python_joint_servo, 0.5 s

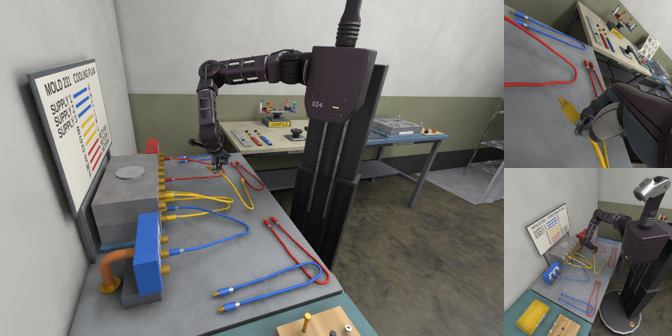R joints 71 73 -118 109 -98 79 26, 241 -367 117, 6 0 -100, -97 -24 -6, 5, tips 13 26 106, 19 45 106, 5 42 106, -9 35 47, -18 34 43. Torso joints 840. Base. Camera 909 234 572, -76 -49 -44, -57 82 7
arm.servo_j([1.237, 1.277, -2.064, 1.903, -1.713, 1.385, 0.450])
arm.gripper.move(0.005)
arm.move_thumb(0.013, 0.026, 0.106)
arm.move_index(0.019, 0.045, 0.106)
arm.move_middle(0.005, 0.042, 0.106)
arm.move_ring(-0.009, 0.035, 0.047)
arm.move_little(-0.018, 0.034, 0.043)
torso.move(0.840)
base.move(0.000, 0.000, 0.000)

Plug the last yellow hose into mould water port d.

arm.servo_j([1.426, 1.097, -2.210, 1.663, -1.839, 1.356, -0.162])
arm.gripper.move(0.000)
arm.move_thumb(0.016, 0.058, 0.093)
arm.move_index(0.016, 0.030, 0.100)
arm.move_middle(0.003, 0.027, 0.098)
arm.move_little(-0.018, 0.035, 0.043)
